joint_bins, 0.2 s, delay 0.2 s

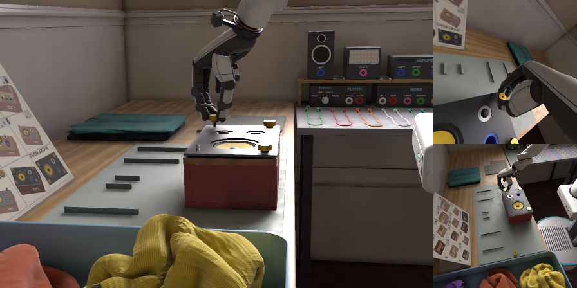R joints 8 13 124 -64 19 73, 606 -113 148, 0 1 -100, 84 -54 0, 16, tips 22 47 176, 34 84 178, 9 84 177, -14 60 80, -31 60 72. Torso joints 515. Base. Camera 257 999 347, 29 -93 -23, -96 -29 -2

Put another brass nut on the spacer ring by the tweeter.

128 129 128 126 128 131 2 128 128 128 128 128 128 128 128 128 128 128 128 128 128 128 128 128 128 128
